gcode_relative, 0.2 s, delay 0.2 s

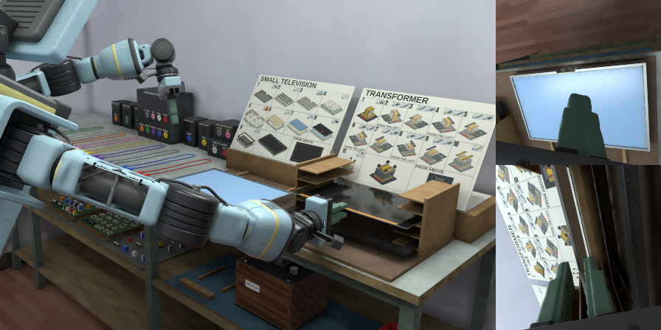R 718 -545 891, 100 -1 0, 0 0 -100, 14. L 633 9 1047, -8 -32 -94, 40 86 -33, 0. Base. Camera -333 -1208 1353, 70 66 -28, 69 -72 3

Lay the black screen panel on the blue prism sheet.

T1 G91 G1 X10.0 Y-0.2 Z-0.4
T2 G91 G1 X0.0 Y0.0 Z0.0 A0.0 B0.0 C0.0 S0.3
